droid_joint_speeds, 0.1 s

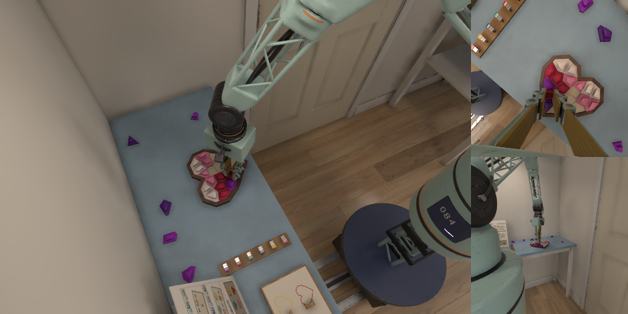R joints 35 50 104 0 28 -70, 664 -437 73, -2 2 -100, 57 -82 -2, 19. Torso joints 201. Base. Camera 860 -7 986, -22 -45 -87, -90 43 1

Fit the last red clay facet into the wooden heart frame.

[0.08, 0.14, -0.44, 0.10, 0.27, 1.31, 0.92, 0.000, 0.000, 0.000, 0.00]
